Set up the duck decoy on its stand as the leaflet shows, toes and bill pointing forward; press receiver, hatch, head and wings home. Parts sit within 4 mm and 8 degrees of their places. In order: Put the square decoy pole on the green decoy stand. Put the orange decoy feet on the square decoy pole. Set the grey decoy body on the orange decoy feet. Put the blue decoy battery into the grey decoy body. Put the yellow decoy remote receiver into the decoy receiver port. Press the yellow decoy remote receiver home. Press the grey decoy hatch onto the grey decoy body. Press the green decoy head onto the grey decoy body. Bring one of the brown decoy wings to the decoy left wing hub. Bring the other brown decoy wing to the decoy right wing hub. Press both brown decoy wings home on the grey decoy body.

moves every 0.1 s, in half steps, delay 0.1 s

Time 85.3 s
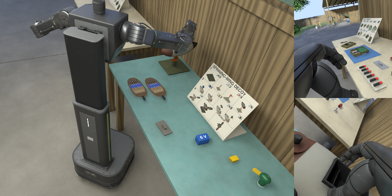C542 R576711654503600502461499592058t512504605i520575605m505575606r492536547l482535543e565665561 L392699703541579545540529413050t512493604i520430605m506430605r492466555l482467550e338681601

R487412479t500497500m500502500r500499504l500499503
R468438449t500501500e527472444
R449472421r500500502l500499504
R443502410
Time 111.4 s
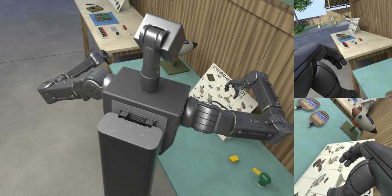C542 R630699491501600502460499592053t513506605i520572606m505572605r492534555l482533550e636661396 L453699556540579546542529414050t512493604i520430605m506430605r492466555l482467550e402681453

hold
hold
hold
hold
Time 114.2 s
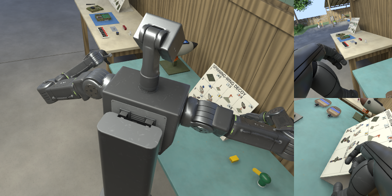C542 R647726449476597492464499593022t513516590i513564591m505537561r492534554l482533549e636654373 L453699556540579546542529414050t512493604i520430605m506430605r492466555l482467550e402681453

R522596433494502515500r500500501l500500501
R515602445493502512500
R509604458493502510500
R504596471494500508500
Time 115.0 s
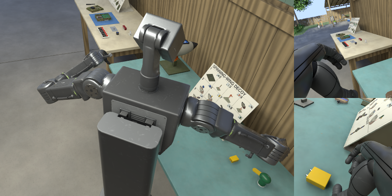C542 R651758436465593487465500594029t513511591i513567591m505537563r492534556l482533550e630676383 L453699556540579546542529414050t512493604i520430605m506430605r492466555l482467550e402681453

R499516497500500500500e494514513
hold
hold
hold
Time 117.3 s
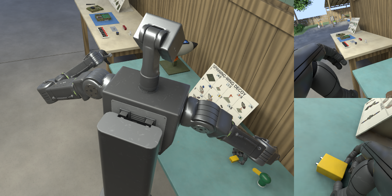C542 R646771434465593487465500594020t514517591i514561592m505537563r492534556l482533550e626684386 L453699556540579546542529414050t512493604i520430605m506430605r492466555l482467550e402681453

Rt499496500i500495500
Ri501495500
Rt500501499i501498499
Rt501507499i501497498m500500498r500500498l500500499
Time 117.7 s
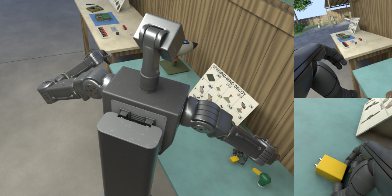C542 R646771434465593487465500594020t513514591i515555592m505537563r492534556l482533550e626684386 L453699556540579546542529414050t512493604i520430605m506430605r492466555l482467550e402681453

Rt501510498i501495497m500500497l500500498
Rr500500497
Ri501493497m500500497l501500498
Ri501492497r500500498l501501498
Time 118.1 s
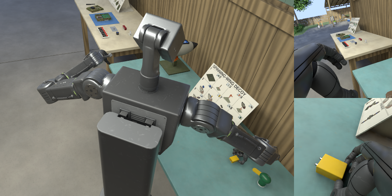C542 R646771434465593487465500594016t514519591i515557591m505537559r492534553l482533548e626684386 L453699556540579546542529414050t512493604i520430605m506430605r492466555l482467550e402681453

Ri501492497m500500497r500500498
Rr500500498l500500498
hold
Rt499505498i501492497m500500498r500500498l500500498
R498496499
R500478500
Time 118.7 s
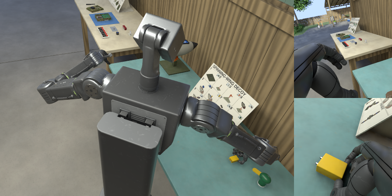C542 R646771434465593487465500594016t514519591i514557592m505537556r492534550l482534545e626684386 L453699556540579546542529414050t512493604i520430605m506430605r492466555l482467550e402681453

R499456502m500500498r500501498l500501499
R497430507502500494500
R491412516506498492500
R481400529511496485500
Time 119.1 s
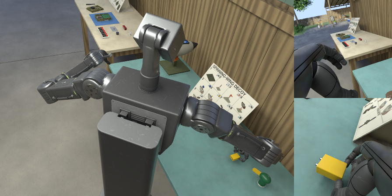C542 R646762435468594487465501594016t514519591i514557592m505537554r492535548l482535544e631674378 L453699556540579546542529414050t512493604i520430605m506430605r492466555l482467550e402681453

R474398545516494479500
R464404563518492473500
R459414578521492472500m500501499r500501499l500500499
R455428589521492472500
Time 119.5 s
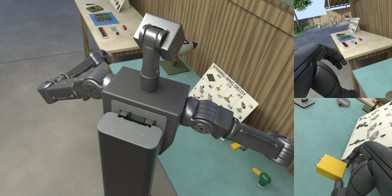C542 R642745444482598495461498592016t514519591i514557592m505537554r492535548l482535544e634660372 L453699556540579547542529414050t512493604i520430605m506430605r492466555l482467550e402681453

R452438595521490472500
R452450601520490474500
R450460605520492474500e503520538
R449470607518492473500
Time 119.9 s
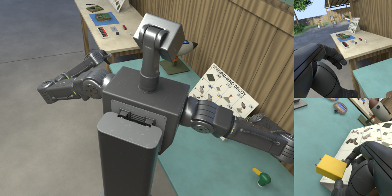C542 R634735462499600506455494589016t514519591i514557592m505538553r492535547l482535543e635660376 L453699556540579547542529414050t512493604i520430605m506430605r492466555l482467550e402681453

R447476606519492471500
R448486604521492472500
R452494601521492472500
R456502590517494475500
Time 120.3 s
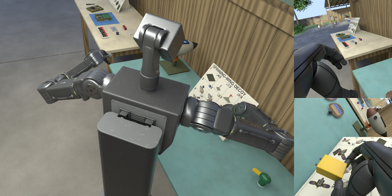C542 R626731482516597518450492586016t514519591i514557592m505538553r492535547l482535543e634668387 L453699556540579546542529414050t512493604i520430605m506430605r492466555l482467550e402681453

R463506575514494478500
R470510559511496485500
R479510543507498490500
R487508525
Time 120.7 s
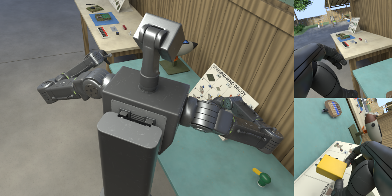C542 R619732496526593527446492583016t514519591i514557592m505538553r492535547l482535543e631675396 L452699556540579546542529414050t512493604i520430605m506430605r492466555l482467550e401681453

hold
hold
hold
hold
B502503499
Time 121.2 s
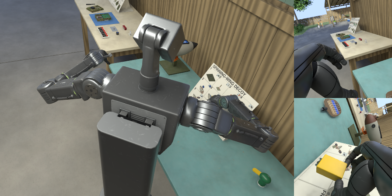C542 R618733499528592527445492583016t514519591i514557592m505538553r492535547l482535543e630676397 L452699556540579546542529414050t512493604i520430605m506430605r492466555l482467550e401681453

B505508497
B508515494
B512521491
B515526489
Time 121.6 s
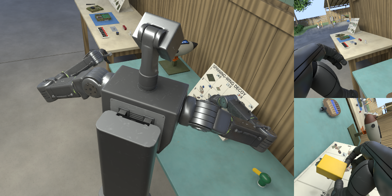C542 R617733501528592527447491584016t514519591i514557592m505538553r492535547l482535543e626676400 L452699560541579546541530414050t512493604i520430605m506430605r492466555l482467550e398681460

B518531487
B522536485
B525541483
B527545481
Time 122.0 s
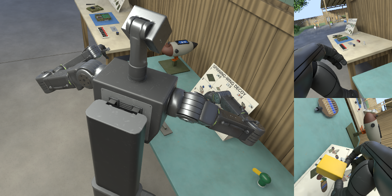C542 R611733509529592526450492586016t514519591i514557592m505538553r492535547l482535543e615676409 L448699576543579544537530412050t512493604i520430605m506430605r492466555l482467550e390681479

B529549480
B531552479
B533555477
B535557476
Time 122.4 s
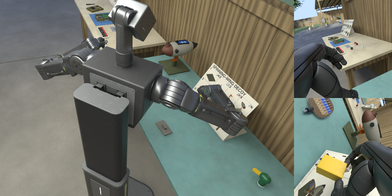C542 R602733523531592524456492589016t514519591i514557592m505538553r492535547l482535543e599676423 L444699599545579541531529410050t512493604i520430605m506430605r492466555l482467550e380681507

B536559475
Rt499505497r499501500 B537561475
B537561474
B537561474
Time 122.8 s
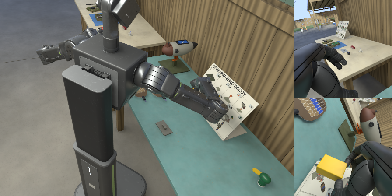C542 R593733540532592521463492592016t513519591i514557592m505538553r492536547l482535543e582676440 L441699628549579538524529408050t512493604i520430605m506430605r492466555l482467550e370681542

B537561475
B536560475
B535558476
B534556477
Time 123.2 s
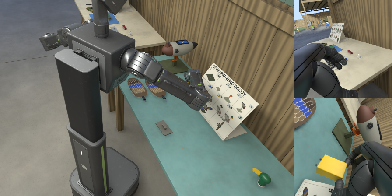C542 R585733557534592519470492595016t513519591i514557592m505538553r491536547l482535543e567676458 L441699657551579534517529406050t512493604i520430605m506430605r492466555l482467550e363681576

B532553478
B530549479
B527546481
B525542482
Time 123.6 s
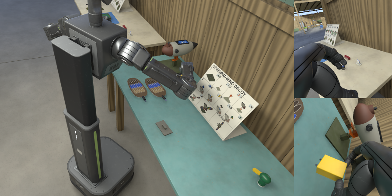C542 R579733575535592516477492597016t513519591i514557592m505538553r491536547l482535543e555676474 L442700685554579530510529405050t512493604i520430605m506430605r492466555l482467550e359681605

B522538484
B519533487
B516527489
B513521491
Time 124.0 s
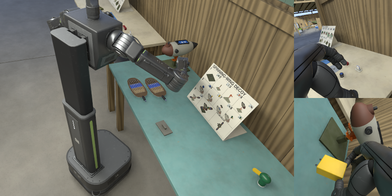C542 R576733584536592515481492598016t513519591i514557592m505538553r491536547l482535543e548676486 L444700699555579528506529405050t512493604i520430605m506430605r492466555l482467550e358681625

B509516493
B506510496
B503505498
hold
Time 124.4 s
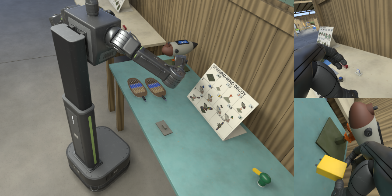C542 R575733588536592514483492598016t513519591i514557592m505538553r491536547l482535543e546676489 L445699706555579527505529404050t512493604i520430605m506430605r492466555l482467550e358681631

hold
hold
hold
hold
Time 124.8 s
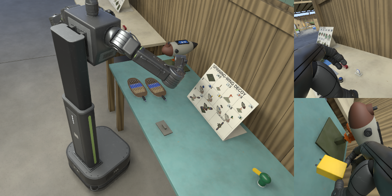C542 R575733587536592514483492598016t513519591i514557592m505538553r491536547l482535543e546676489 L445699705555579527504529405050t512493604i520430605m506430605r492466555l482467550e358681631

R498486519501500498500
R500474539501498494500
R501458564502496486500
R501446579503496477500
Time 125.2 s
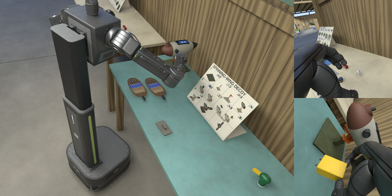C542 R575731592538591515482492598016t513519591i514557592m505538553r491536547l482535543e546677494 L445699706555579527504529405050t512493604i520430605m506430605r492466555l482467550e358681631

R500436591506494472500
R499430598507494468500
R499426602507492468500
R499424602507492468500
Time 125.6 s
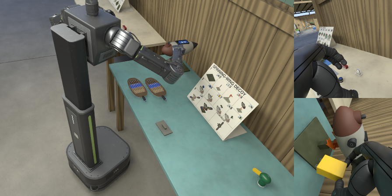C542 R576719609553583519477492597016t513519591i514557592m505538553r491536547l482535543e547679508 L445699706555579527504529405050t512493604i520430605m506430605r492466555l482467550e358681631

R501426603505492467500
R501428603505494467500
R500430605506492466500
R499432607506492466500
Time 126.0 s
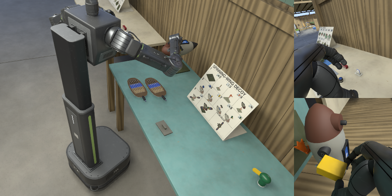C542 R577704631568569525470495595016t513520591i514557592m505538553r491536547l482535543e546678525 L445699706555579527505529405050t512493604i520430605m506430605r492466555l482467550e358681631

R501444603508492462500
R500456596509490460500
R499478578508490462500
R499496558507492468500
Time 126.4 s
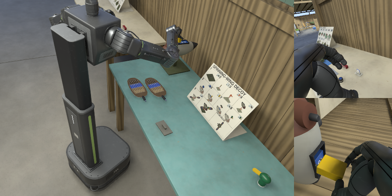C542 R578696648579552531465498594016t513520591i514557592m505538553r491536547l482535543e542675541 L445699706555579527505529404050t512493604i520430605m506430605r492466555l482467550e358681631

R500516535506494476500
R500524520504496486500
R499522506501498492500
R500514500
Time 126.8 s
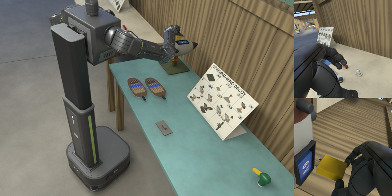C542 R578698655584541535462500592016t513520591i514557592m505538553r491536547l482535543e538678545 L445699706555579527504529405050t512493604i520430605m506430605r492466555l482467550e358681631

R499506497
hold
hold
hold
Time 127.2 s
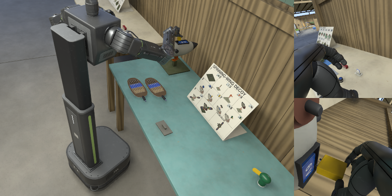C542 R578699655585540535462501592016t513520591i514558592m505538553r491536547l482535543e538678546 L445699706555579527504529404050t512493604i520430605m506430605r492466555l482467550e358681631

hold
hold
R500498496
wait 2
R502500494501500503500
R502504494502500505500
R502506494503500508500
R502508494502500510500
R502510494500500509500
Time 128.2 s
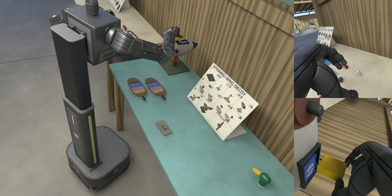C542 R578700655583542535462498592016t513520591i514558592m505538553r491536547l482535543e538678545 L445699706555579527504529404050t512493604i520430605m506430605r492466555l482467550e358681631

R501510494
R500510496
R498512495
R497512497
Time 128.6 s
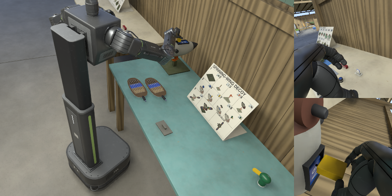C542 R579703655582545535462497592016t513520591i514558592m505538553r491536547l482535543e538679545 L445699706555579527504529404050t512493604i520430605m506430605r492466555l482467550e358681631

R499512497
R499510497
R500510496
R500510496
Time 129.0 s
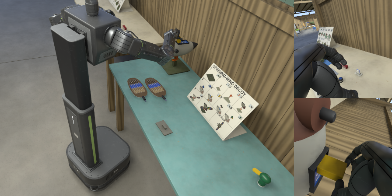C542 R578705655582545535462497592016t513520591i514558592m505538553r491536547l482535543e537680545 L445699706555579527504529404050t512493604i520430605m506430605r492466555l482467550e358681631

R500512496501500503500
R497512497
R497510497
R500510496
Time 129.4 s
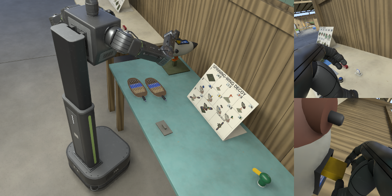C542 R578707655582546536462496592016t513520591i514558592m505538553r491536547l482535543e536681545 L445699706555579527504529404050t512493604i520430605m506430605r492466555l482467550e358681631

R500510496
R500510496499502502500
R499512497
R499498497500500500500
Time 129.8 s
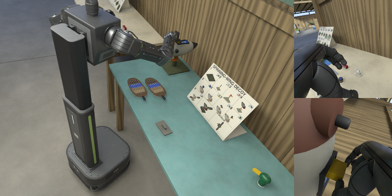C542 R578709655582546535462496592016t512520590i514558592m505538553r491536547l482535543e535681546 L445699706555579527504529405050t512493604i520430605m506430605r492466555l482467550e358681631

R502496496
hold
hold
hold
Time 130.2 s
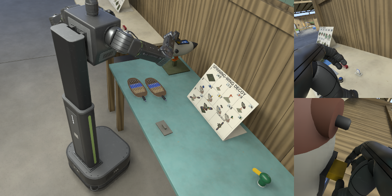C542 R578709655581546535462496592016t512520590i514558592m505538553r491536547l482535543e536681545 L445699706555579527504529404050t512493604i520430605m506430605r492466555l482467550e358681631

hold
hold
R499498497498502506500
R495498496496504509500
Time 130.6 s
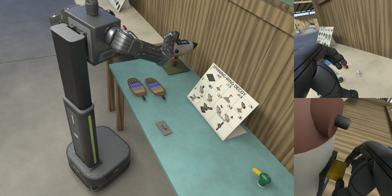C542 R578709655581546535462496592016t512520590i514558592m505538553r491536547l482535543e536681546 L445699706555579527504529405050t512493604i520430605m506430605r492466555l482467550e358681631

R496500494496502509500
R496504494498502506500
R500508496498500504500
R499510497
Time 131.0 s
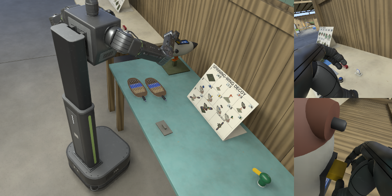C542 R578709654580551533464497593016t512520590i514558592m505538553r491536547l482535543e536680546 L445699706555579527504529404050t512493604i520430605m506430605r492466555l482467550e358681631

R501510498499500502500
R499510497
R500510496499500502500
R500510496501500503500
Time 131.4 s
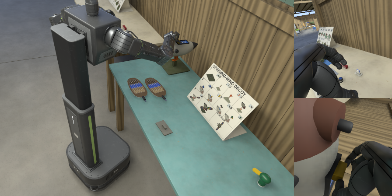C542 R578712654579552532464497593016t513520590i514558592m505538553r491536547l482535543e536680546 L445699706555579527504529404050t512493604i520430605m506430605r492466555l482467550e358681631

hold
R499502497
hold
hold
